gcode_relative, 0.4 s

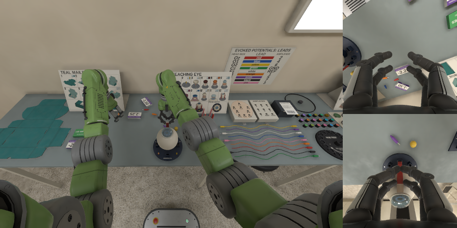R 588 24 162, -17 -1 -98, 1 -100 0, 0, tips 19 -5 146, 18 8 146, -18 14 146, -18 -14 146. L 589 324 192, 0 0 -100, 46 89 0, 33, tips 18 24 147, 18 -25 146, -18 -24 147, -18 25 146. Base. Head 0 50. Camera 112 2 785, 64 0 -77, 0 -100 0

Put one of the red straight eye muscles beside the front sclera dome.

T1 G91 G1 X0.6 Y0.2 Z-3.8 A0.5 B0.0 C0.0 S0.0
T2 G91 G1 X0.0 Y0.0 Z0.0 A0.0 B0.0 C0.0 S33.3
